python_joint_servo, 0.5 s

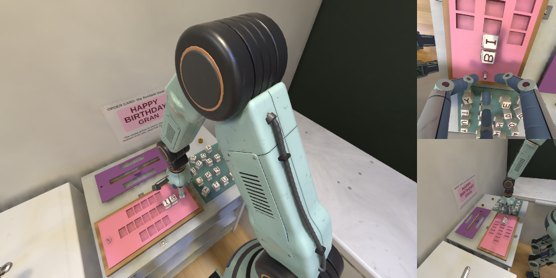R joints -9 22 126 0 25 31, 371 67 902, 1 2 -100, 93 -37 0, 34, tips 0 -25 147, 22 12 146, -21 12 146. Torso joints 292. Base. Camera 37 165 1544, 56 -39 -73, -57 -82 0
arm.servo_j([-0.160, 0.383, 2.201, -0.004, 0.432, 0.543])
arm.gripper.move(0.034)
arm.move_thumb(0.000, -0.025, 0.147)
arm.move_index(0.022, 0.012, 0.146)
arm.move_middle(-0.021, 0.012, 0.146)
torso.move(0.292)
base.move(0.000, 0.000, 0.000)

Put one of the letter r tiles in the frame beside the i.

arm.servo_j([0.192, 0.395, 2.169, 0.059, 0.461, -0.319])
arm.move_middle(-0.021, 0.013, 0.146)
